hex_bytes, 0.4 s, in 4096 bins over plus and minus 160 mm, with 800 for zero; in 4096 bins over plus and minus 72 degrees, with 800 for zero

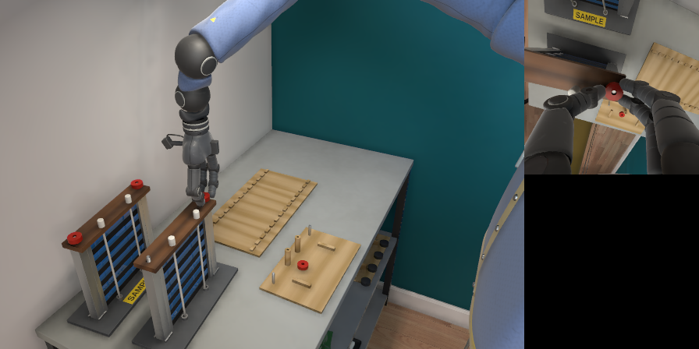R -161 633 953, 0 100 -1, 21 1 98, 20, tips 0 -21 176, 15 22 178, -15 22 178. Base. Camera 907, -1 52 86, 100 2 0

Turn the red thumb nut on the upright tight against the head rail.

81D8097F47FF802CCCF6580080C8008007F37FA800800800800800800
